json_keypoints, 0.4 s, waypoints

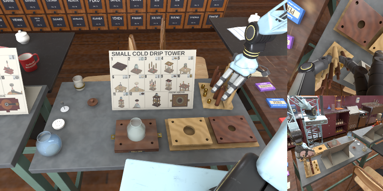R 698 -188 143, -1 0 -100, -63 77 0, 15, tips 0 -20 175, 30 119 162, 0 18 178, -30 119 162. Camera -33 167 765, 70 9 -71, 13 -99 1
{"arm": {"points": [698.7, -187.2, 262.6, 709.0, -201.3, 142.6, 686.7, -174.1, 142.7], "thumb": [0.0, -20.1, 175.4], "index": [30.3, 119.1, 162.0], "middle": [0.0, 18.3, 178.0], "ring": [-30.3, 119.1, 162.0]}}

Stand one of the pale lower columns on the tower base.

{"arm": {"points": [689.6, -178.7, 301.3, 695.2, -187.0, 181.3, 682.5, -171.5, 181.4], "thumb": [0.0, 2.9, 165.4], "index": [30.3, 109.2, 168.9], "middle": [0.0, -17.7, 160.0], "ring": [-30.3, 109.4, 169.0]}}
